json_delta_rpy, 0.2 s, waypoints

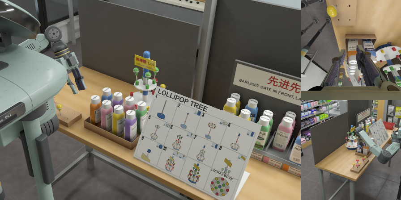R 559 105 174, -4 -46 -89, 100 -6 -1, 31. Base. Camera -383 -745 946, 74 39 -55, 49 -87 4

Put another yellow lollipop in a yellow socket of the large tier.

{"arm": {"position": {"x": -24.4, "y": 44.0, "z": -21.9}, "rotation": {"roll": -1.0, "pitch": -0.2, "yaw": 0.0}}, "base": {"forward": -0.1, "left": 0.0, "turn_left": 0.0}}
